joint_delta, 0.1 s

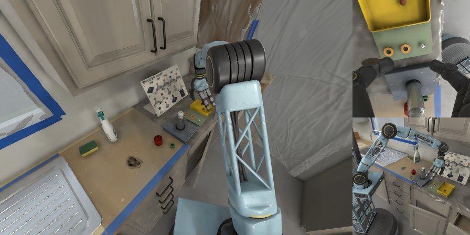R joints -26 36 -16 79 7 70 142, 781 187 1084, -5 -6 -100, -67 -74 8, 62, tips 0 -43 168, 30 123 159, 0 43 171, -30 125 157. Torso joints 485. Base. Head 10 44. Camera 21 217 1640, 71 12 -70, 17 -99 0

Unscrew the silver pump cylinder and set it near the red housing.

R446438488569508490599501t500500501i500503497m500500501r500501500 B500500500
